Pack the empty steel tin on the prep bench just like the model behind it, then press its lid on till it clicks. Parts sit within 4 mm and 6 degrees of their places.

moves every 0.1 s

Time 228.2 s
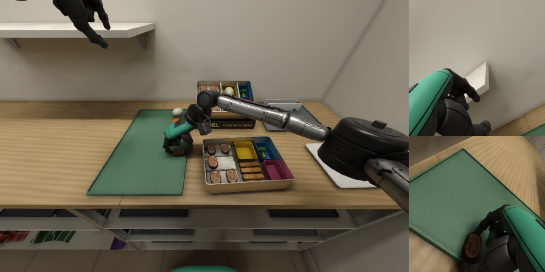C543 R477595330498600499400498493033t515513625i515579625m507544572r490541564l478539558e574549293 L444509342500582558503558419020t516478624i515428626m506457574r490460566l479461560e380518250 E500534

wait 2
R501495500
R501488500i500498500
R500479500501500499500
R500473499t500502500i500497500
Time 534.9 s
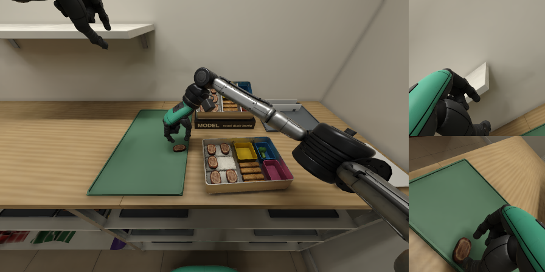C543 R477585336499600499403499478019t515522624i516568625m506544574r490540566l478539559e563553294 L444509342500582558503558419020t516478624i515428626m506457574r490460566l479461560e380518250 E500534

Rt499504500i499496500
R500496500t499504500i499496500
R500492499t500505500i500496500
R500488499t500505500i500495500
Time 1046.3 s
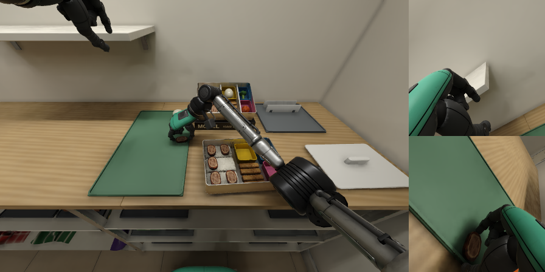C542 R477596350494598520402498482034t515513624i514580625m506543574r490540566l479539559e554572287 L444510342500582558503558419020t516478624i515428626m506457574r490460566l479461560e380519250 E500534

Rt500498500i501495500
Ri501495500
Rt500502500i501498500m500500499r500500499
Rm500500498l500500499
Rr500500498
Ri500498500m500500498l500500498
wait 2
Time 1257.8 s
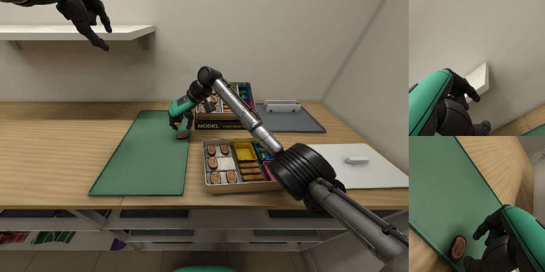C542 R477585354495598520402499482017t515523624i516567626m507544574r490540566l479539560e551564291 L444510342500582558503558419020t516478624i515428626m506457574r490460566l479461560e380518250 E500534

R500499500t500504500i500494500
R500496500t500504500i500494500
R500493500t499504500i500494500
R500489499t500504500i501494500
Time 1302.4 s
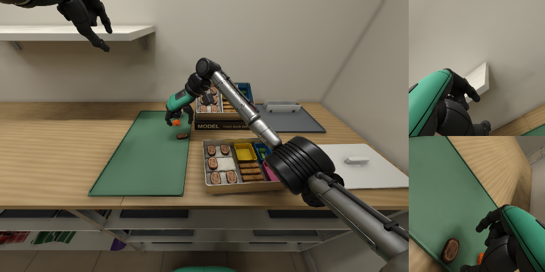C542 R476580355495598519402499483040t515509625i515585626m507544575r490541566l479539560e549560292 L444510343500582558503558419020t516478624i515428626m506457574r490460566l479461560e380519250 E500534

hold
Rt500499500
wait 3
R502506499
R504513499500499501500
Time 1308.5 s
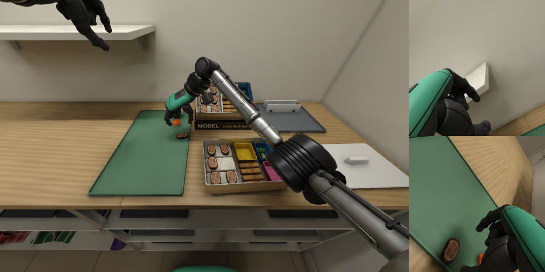C542 R476580355496598519402499481041t515508625i515585625m507544574r490540566l478539560e549559293 L444510342500582558503558419020t516478624i515428626m506457574r490460566l479461560e380518250 E500534

hold
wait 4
R503506500500500501500
R505513500500500502500
R504520500500500502500
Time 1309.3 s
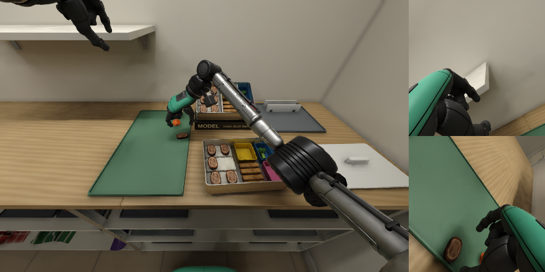C542 R477582355495598519402498481041t515508625i515585625m507544574r490540566l478539560e551561292 L444510342500582558503558419020t516478624i515428626m506457574r490460566l479461560e380518250 E500534

R501522500
R500524500
R500523500
R500519499
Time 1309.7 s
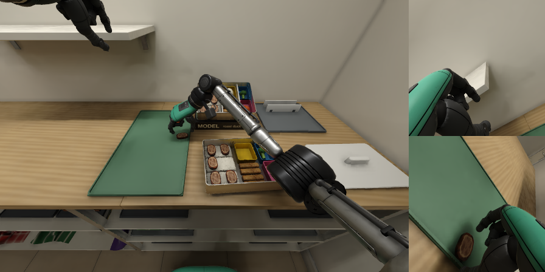C542 R477592355494598519402497481041t515508625i515585625m507544574r490540566l478539560e551566290 L444510342500582558503558419020t516478624i515428626m506457574r490460566l479461560e380518250 E500534

R500513499
R500507500
hold
hold
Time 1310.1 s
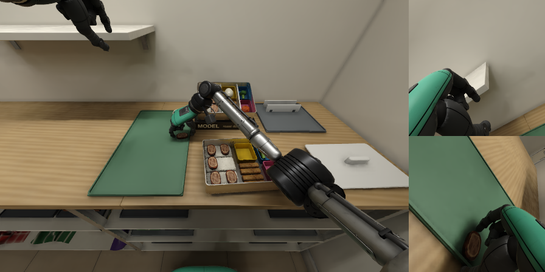C542 R477595355494598519402497481041t515508625i515585625m507544574r490540566l478539560e551567289 L444510342500582558503558419020t516478624i515428626m506457574r490460566l479461560e380518250 E500534

Rt500502500i500496500
Rt500505500i500494500
hold
Ri500495500
Rt500503500i500495500
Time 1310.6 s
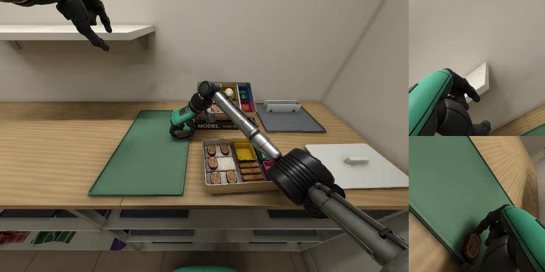C542 R477595355494598519402497481034t515513625i515580625m507544574r490540566l478539560e551567289 L444510342500582558503558419020t516478624i515428626m506457574r490460566l479461560e380518250 E500534

Rt500503500i500495500
Rt500503500i500499500
Rt500501500i500498500
Rm500500499r500500499l501500499
Ri501497500m500500498r500500498l501500498
hold
Rt501502500m500500498
hold
R500499499t500502500i500497500
R500494499
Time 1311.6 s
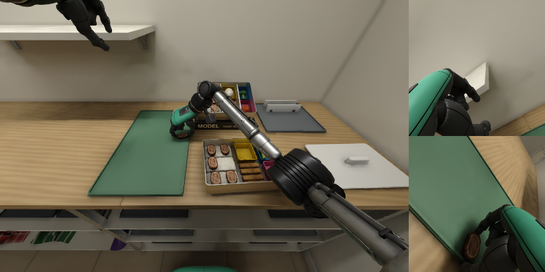C542 R477595355494598519402497481033t515514625i515579625m507544571r490540564l479539558e551567289 L444510342500582558503558419020t516478624i515428626m506457574r490460566l479461560e380518250 E500534

R500487500
R500478500500500499500
R500474500t500502500i500497500
R500481500
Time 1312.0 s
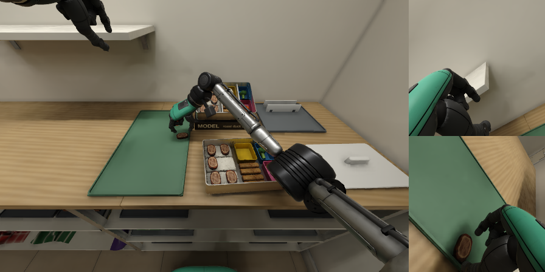C542 R477588355495598519402498481030t515515625i515576625m507544571r490540564l479539558e551564291 L444510342500582558503558419020t516478624i515428626m506457574r490460566l479461560e380518250 E500534

R500492500t500500499i500499500m500500503r500500502l500500502
Rt500505500i500495500
Rt500505500i500495500
Ri500495500
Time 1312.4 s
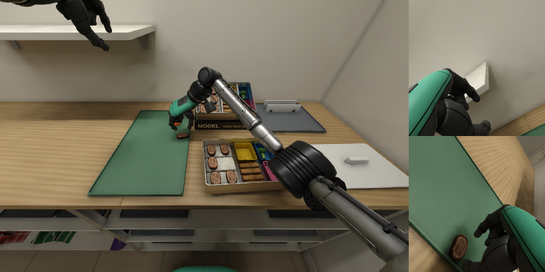C542 R477586355495598519402498481023t515519625i515572625m507544574r490540566l479539559e551563291 L444510342500582558503558419020t516478624i515428626m506457574r490460566l479461560e380518250 E500534

Rt500505500i500495500
Rt500505500i500495500
Rt500505500i500495500
Rt500505500i500495500
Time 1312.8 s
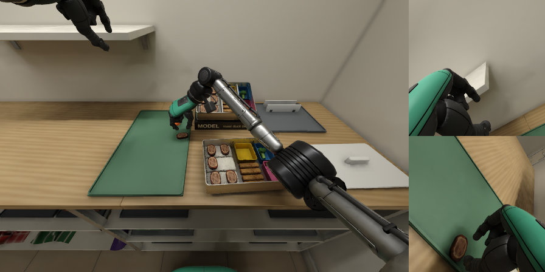C542 R477586355495598519402498481015t515525625i515566626m507544574r490540566l479539560e551563291 L444510342500582558503558419020t516478624i515428626m506457574r490460566l479461560e380518250 E500534

R500498500t499505500i500495500
R500493500t500505500i501494500
R500488500t500505500i501494500
R500484499500500499500t500505500i501494500
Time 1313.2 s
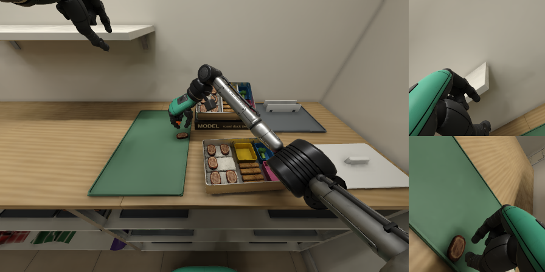C542 R477584356495598519402498481006t515531625i516560626m507544574r490540566l479539560e551562292 L444510342500582558503558419020t516478624i515428626m506457574r490460566l479461560e380518250 E500534

R499485499t500497500i499507500
R497490500t500490500i499514500
R497497500t500484500i499519500
R498500500t500482500i500519500
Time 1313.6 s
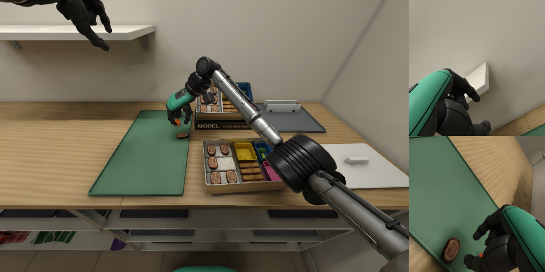C542 R476580355495598519402499481019t515524625i515570626m507544574r490540566l479539560e549559293 L444510342500582558503558419020t516478624i515428626m506457574r490460566l479461560e380518250 E500534

Rt500485500i500515500
hold
hold
hold
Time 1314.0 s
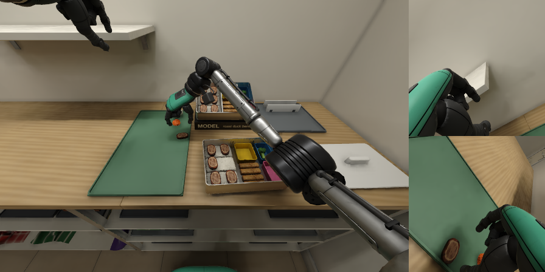C542 R476580355495598519402499481041t515509625i515585626m507544574r490540566l479539560e549559292 L444510342500582558503558419020t516478624i515428626m506457574r490460566l479461560e380518250 E500534

hold
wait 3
R502506500500500501500
R504513500
R504520500500500501500
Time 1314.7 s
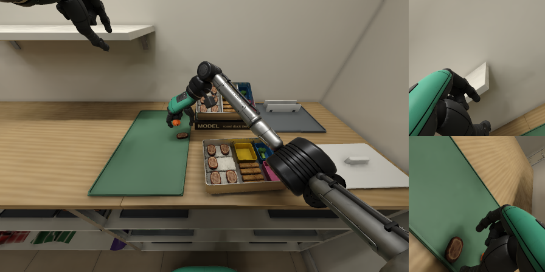C542 R477583355495598519402498481041t515508625i515585626m507544574r490540566l479539560e550561292 L444510342500582558503558419020t516478624i515428626m506457574r490460566l479461560e380518250 E500534

R502522500
R500524499
R500523499
R500519500
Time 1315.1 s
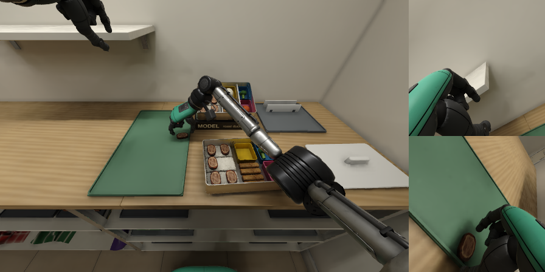C542 R477593355494598519402498481041t515508625i515585626m507544574r490540566l479539560e551566290 L444510342500582558503558419020t516478624i515428626m506457574r490460566l479461560e380518250 E500534

R500513500
R500507500
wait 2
Rt500502500i500499500
Rt500504500i500497500
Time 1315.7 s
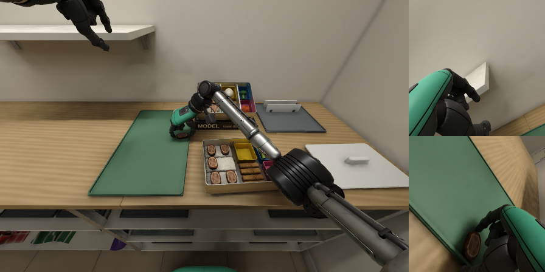C542 R477595355494598519402498481040t515509625i515585626m507544574r490540566l479539560e551567289 L444510342500582558503558419020t516478624i515428626m506457574r490460566l479461560e380518250 E500534

hold
Rt500503500
Rt500503500i500496500
hold
Rt500503500
Rt500503500i500496500
Rt500503500
Rt500498500i500496500
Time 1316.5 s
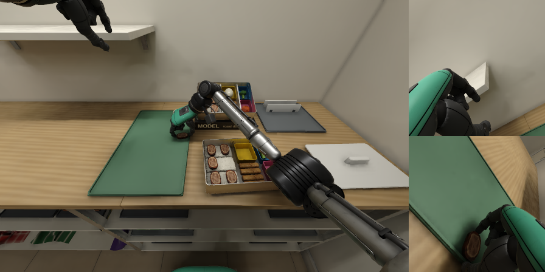C542 R477595356494598519402498481033t515514625i515580626m507544574r490540566l479539560e551567289 L444510342500582558503558419020t516478624i515428626m506457574r490460566l479461560e380518250 E500534

Ri500495500
hold
Rt500503499i500498499m500500499l500500499
Rm500500498r500500499
Rt500504500r500500498l500500498
Ri501498500m500500498
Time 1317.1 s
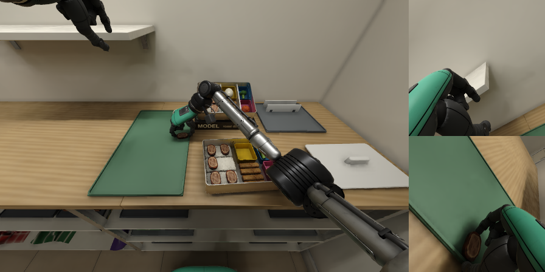C542 R477595355494598519402498481032t515515624i514580625m507544573r490540565l479539559e551567289 L444510342500582558503558419020t516478624i515428626m506457574r490460566l479461560e380518250 E500534

Rt500502500
hold
hold
R500494499l500501500
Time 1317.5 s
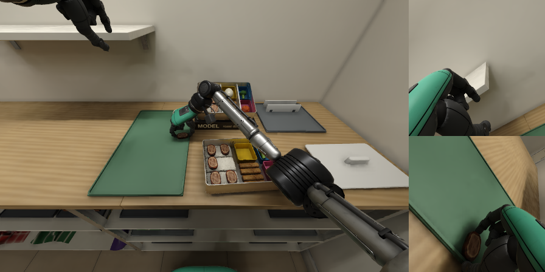C542 R477595356494598519402498481031t515515624i515580625m507544572r490540564l479539558e551567289 L444510342500582558503558419020t516478624i515428626m506457574r490460566l479461560e380518250 E500534

R500487499i500498500
R500478500t500502500i500498500
R500473500500500499500i500498500
R499475500t500502500i500498500
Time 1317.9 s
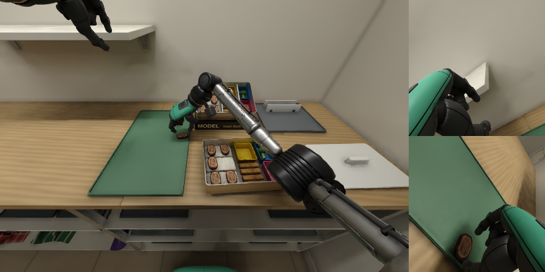C542 R477588355495598519402498481028t515517624i515578625m507544572r490540564l478540558e551564291 L444510342500582558503558419020t516478624i515428626m506457574r490460566l479461560e380518250 E500534

Rt500502500i500497500m499500503r500500502l501499502
Rt500504500i500496500
R501500500t500504500i500495500m500500502
Rt500504500i500496500
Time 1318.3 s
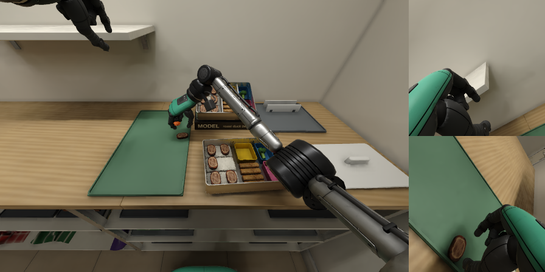C542 R477585355495598519402499481023t515521624i515574625m506544574r490540566l479539559e550562291 L444510342500582558503558419020t516478624i515428626m506457574r490460566l479461560e380518250 E500534

R500500500t500504500i500496500
Rt500504500i500496500
Rt500504500i500496500
Rt500504500i500496500
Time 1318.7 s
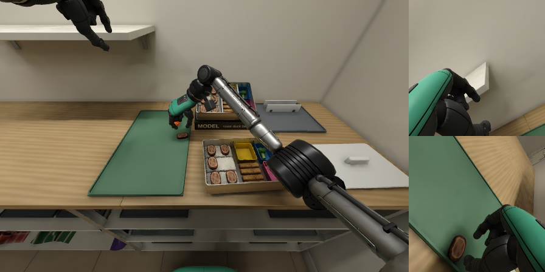C542 R477585356495598519402499481016t515525624i515569625m507544574r490540566l479539559e550562291 L444510342500582558503558419020t516478624i515428626m506457574r490460566l479461560e380518250 E500534

Rt500504500i500496500
R500497499t500504500i500496500
R500493499t500504500i500496500
R500489500t500504500i500495500
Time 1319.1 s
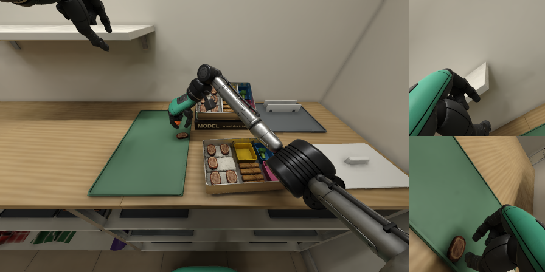C542 R477584355495598519402499481009t516530624i516564625m507544574r490540566l479539559e550562292 L444510342500582558503558419020t516478624i515428626m506457574r490460566l479461560e380518250 E500534

R500487500t500501500i500498500
R499489500t499492500i499508500
R498494500t499485500i499515500
R497499500t500482500i500519500
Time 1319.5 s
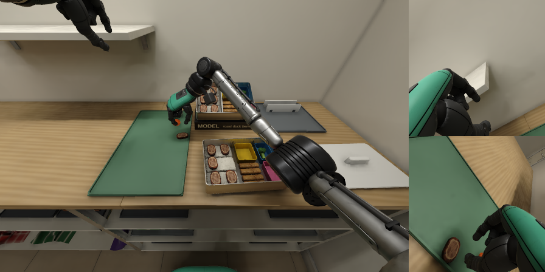C542 R477580355495598519402499481017t515525625i515569626m507544574r490540566l479539559e550560292 L444510342500582558503558419020t516478624i515428626m506457574r490460566l479461560e380518250 E500534

Rt500484500i500516500
hold
hold
hold
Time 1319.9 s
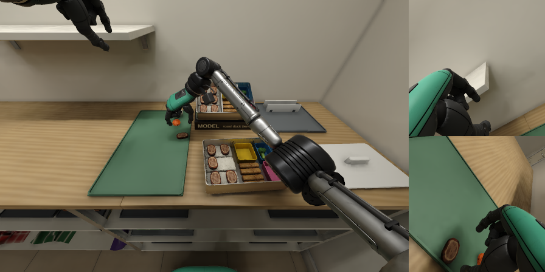C542 R476580356495598519402499481040t515509625i515585626m507544574r490540566l479539559e549560292 L444510342500582558503558419020t516478624i515428626m506457574r490460566l479461560e380518250 E500534

hold
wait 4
R503506499
R504512499500500501500
R504519499
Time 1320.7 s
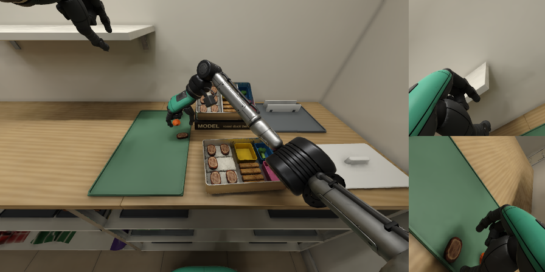C542 R477582355495598519402498481041t515509624i515585626m507544574r490540566l479539559e550562292 L444510342500582558503558419020t516478624i515428626m506457574r490460566l479461560e380518250 E500534

R502522500
R500525500
R500524500
R500519499
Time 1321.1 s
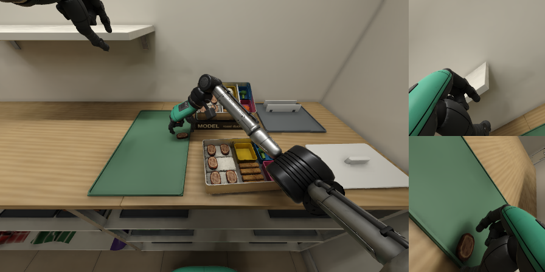C542 R477592355494598519402498481041t515509624i515585626m507544574r490540566l479539559e551566290 L444510342500582558503558419020t516478624i515428626m506457574r490460566l479461560e380518250 E500534

R500513499
R500506500
hold
R500500500
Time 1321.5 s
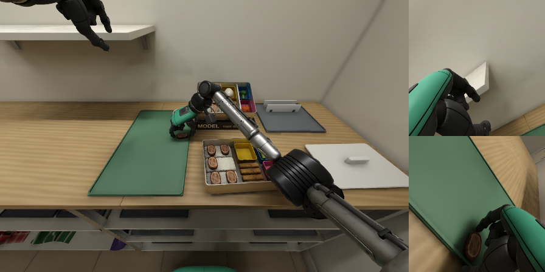C542 R477595355494598519402498481041t515509624i515585626m507544574r490540566l479539559e551568289 L444510342500582558503558419020t516478624i515428626m506457574r490460566l479461560e380518250 E500534

hold
Rt500504500i500498500
Rt500506500i500495500
hold
Rt500504500
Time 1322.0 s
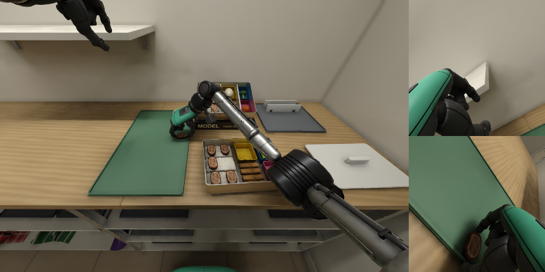C542 R477595355494598519402498481034t515514625i515582626m507544574r490540566l479539559e551568289 L444510342500582558503558419020t516478624i515428626m506457574r490460566l479461560e380518250 E500534

Rt500503500i500495500
Rt500503500i500495500
Rt500498500i500495500
Rt501500500i500499500
Rt501502500i501498500m500500499r500500499l500500499
Rt500503500m500500498
Rr500500498l500501498
Ri500497500m500500498
hold
R500499500
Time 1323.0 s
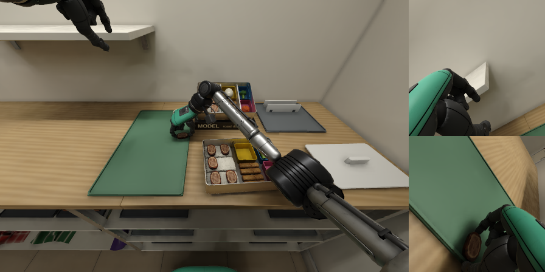C542 R477595355494598519402498481032t515515625i515580626m507544572r490540564l479540557e551568289 L444510342500582558503558419020t516478624i515428626m506457574r490460566l479461560e380518250 E500534

R500494500
R500487500
R500478500t500502500
R500474500500500499500t500502500i500497500
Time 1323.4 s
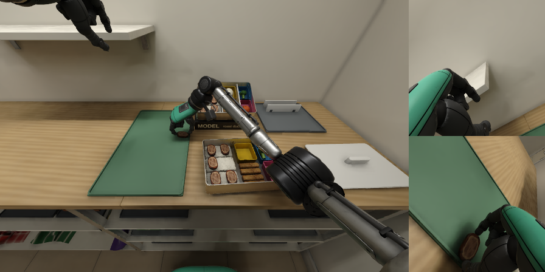C542 R477591355494598519402498481029t515517625i515577626m507544571r490540564l479540557e551566290 L444510342500582558503558419020t516478624i515428626m506457574r490460566l479461560e380518250 E500534

R500481500t500503500
R500492499t500500499m500500503r500500502l500499502
Rt500505500i500494500
hold
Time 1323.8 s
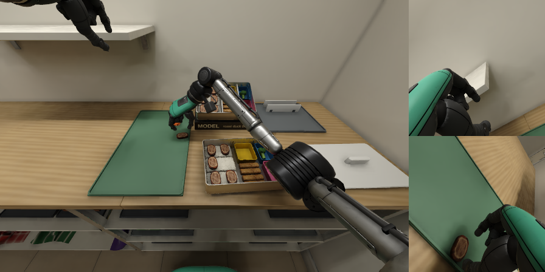C542 R477586355495598519402499481025t515519624i515575626m507544573r491540565l479539559e551563291 L444510342500582558503558419020t516478624i515428626m506457574r490460566l479461560e380518250 E500534

Ri500494500
Rt500504500i500494500
Rt500505500i500494500
Ri501493500
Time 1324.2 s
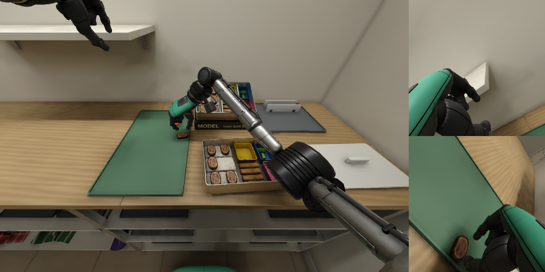C542 R477586355495598519402499481016t515525625i515567626m507544574r491540566l479539559e551564291 L444510342500582558503558419020t516478624i515428626m506457574r490460566l479461560e380518250 E500534

Rt500505500i501493500
R500498500t500505500i501493500
R500493500t500505500i501493500
R500488499t500505500i501493500
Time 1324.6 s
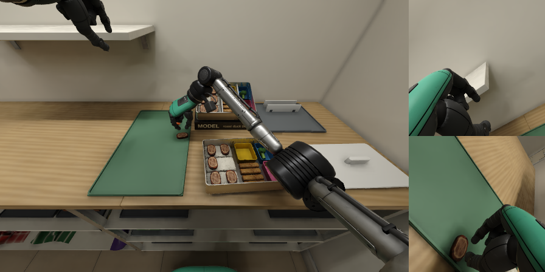C542 R478585355495598519402499481006t515531625i516559626m507544574r491540566l479539559e550563291 L444510342500582558503558419020t516478624i515428626m506457574r490460566l479461560e380518250 E500534

R500484499t500505500i501493500
R499485500t500498500i499507499
R497491501t499491500i498515500
R496497502500499500500t499485500i498521500
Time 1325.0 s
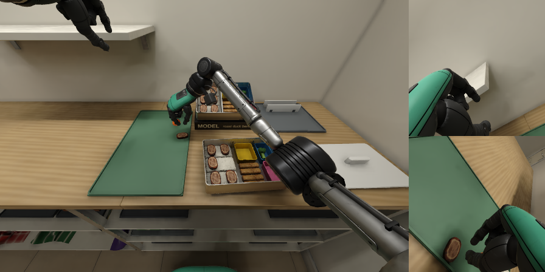C542 R477580355495598519402499481007t515531625i516561626m507544574r491540566l479539559e549560292 L444510342500582558503558419020t516478624i515428626m506457574r490460566l479461560e380518250 E500534

Rt500482500i499520500
Rt500482499i500517499
Ri500511499
Rt500494500
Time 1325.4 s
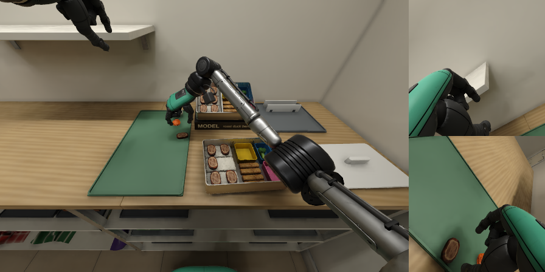C542 R476580356495598519402499480038t515510624i515583625m507544574r491540566l479539559e549560292 L444510342500582558503558419020t516478624i515428626m506457574r490460566l479461560e380518250 E500534

Rt500498500i500502500
hold
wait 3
R500501500
R501506500500501500500
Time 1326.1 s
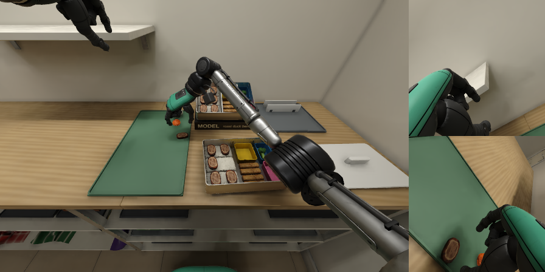C542 R476580356495598519402499481041t515509624i515585625m507544574r491540566l479539559e549560292 L444510342500582558503558419020t516478624i515428626m506457574r490460566l479461560e380518250 E500534

R503512499500501501500
R503519499
R502523500
R501525500
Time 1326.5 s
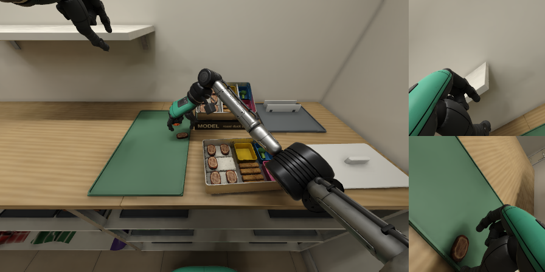C542 R477588356494598519402498481041t515509624i515585625m507544574r491540566l479539559e550564291 L444510342500582558503558419020t516478624i515428626m506457574r490460566l479461560e380518250 E500534

R501524500
R500519500
R500513500
hold
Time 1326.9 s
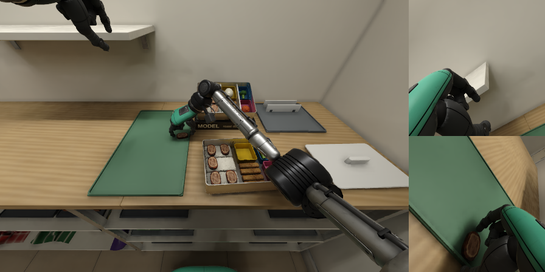C542 R477595356494598519402498481041t515509624i515585625m507544574r491540566l479539559e550567289 L444510342500582558503558419020t516478624i515428626m506457574r490460566l479461560e380518250 E500534

R500502499
hold
R500500500
Rt500503500i500497500
Rt500506500i500495500
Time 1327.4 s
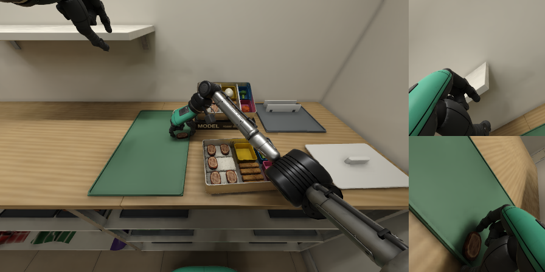C542 R477595356494598519402498481039t515510624i515585625m507544574r491540566l479539559e550568289 L444510342500582558503558419020t516478624i515428626m506457574r490460566l479461560e380518250 E500534

hold
Rt500504500i500495500
Rt500503500i500495500
Rt500498500i500495500
